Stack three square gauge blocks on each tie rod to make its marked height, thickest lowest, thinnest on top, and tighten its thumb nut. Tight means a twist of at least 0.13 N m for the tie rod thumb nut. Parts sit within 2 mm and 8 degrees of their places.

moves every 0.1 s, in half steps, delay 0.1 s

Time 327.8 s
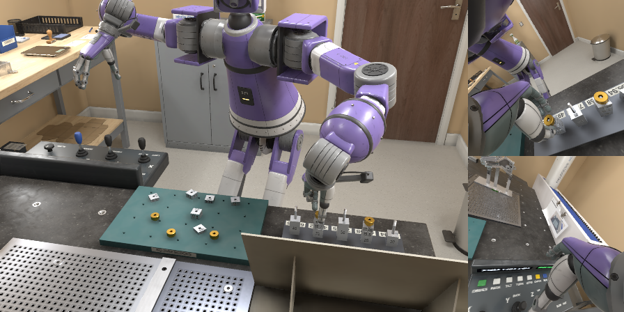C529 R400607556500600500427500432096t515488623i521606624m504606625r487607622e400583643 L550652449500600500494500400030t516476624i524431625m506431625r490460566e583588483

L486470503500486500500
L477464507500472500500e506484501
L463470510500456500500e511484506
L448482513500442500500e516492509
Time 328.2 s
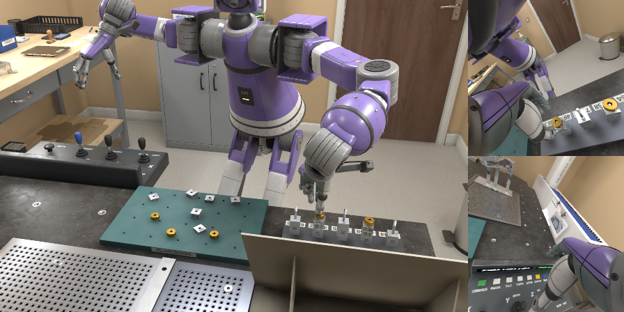C529 R400607556500600500427500432096t515488623i521606624m504606625r487607622e400583643 L546645450501600500510500401032t515476624i524430625m506430625r490460566e585586484

L440494515500432500500
L436504518500428500500
L436510518500426502500
L436514518500426502500
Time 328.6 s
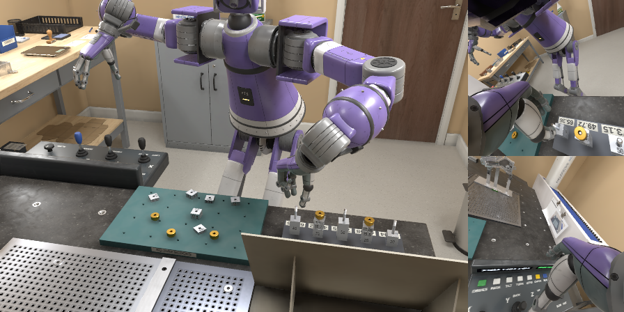C529 R400607556500600500427500432096t515488623i521606624m504606625r487607622e400583643 L533645454501600500557499418032t515476624i524430625m506430625r490460566e590586487

L436516518500426502500e531500520
L436516518498428502500e529496520
L436518518498426500500e524498517
L438518517498428500500e517498513
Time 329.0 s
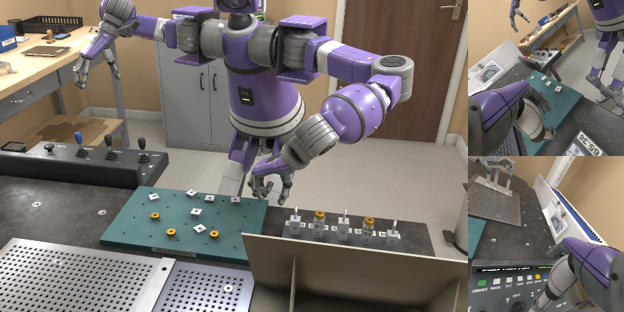C529 R400607556500600500427500432096t515488623i521606624m504606625r487607622e400583643 L519648458502600500592499461032t515477624i524430625m506430625r490460566e596586491

L438516517498430502500
L442512517498434502500
L446514516498438502500
L446512516498442502500
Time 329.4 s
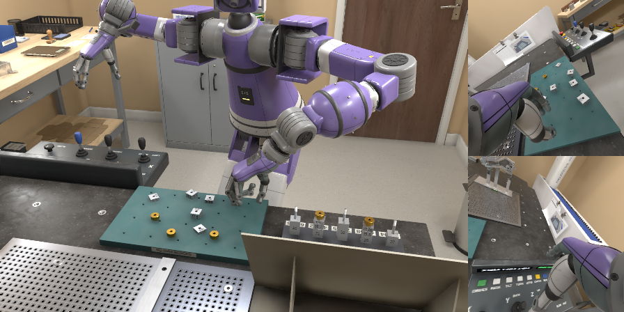C529 R400607556500600500427500432096t515488623i521606624m504606625r487607622e400582643 L506651462502600501599498513032t515477624i524430625m506430625r490460566e595585490

L446512516498442500500e471512480
L442514517498436500500e455530473
L440514515498434500500e442536467
L438514515498430500500e420532462
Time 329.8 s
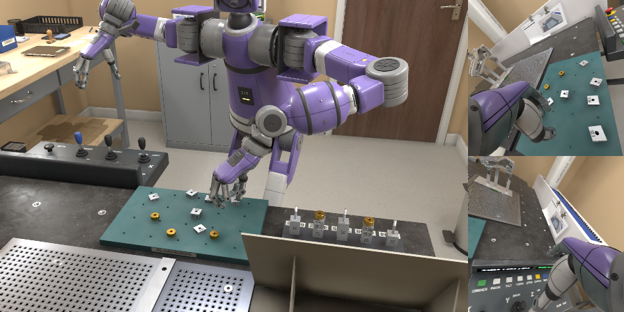C529 R400607556500600500427500432096t515488623i521606624m504606625r487607622e400583643 L494654465501600501583498556032t515477624i524430625m506430625r490460566e586590485

L436514516498430500500e402528462
L440514515496436501500e395526467
L448516513498442500500
L459518511498454500500
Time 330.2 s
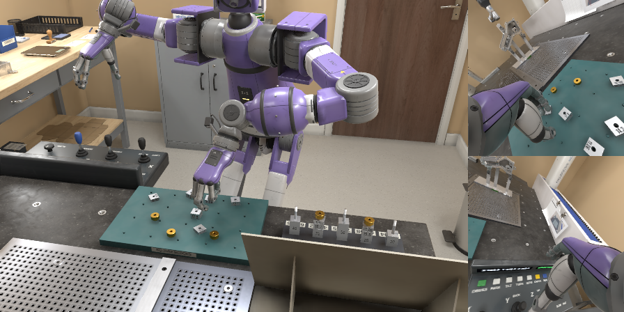C529 R400608556500600500427500432096t515488623i521606624m504606625r487607622e400583643 L481657469500600501546499589032t515477624i524430625m506430625r490460566e564596478

L473516508498470500500
L487516505500484498500
L494512501500494498500
L498508502500498500500
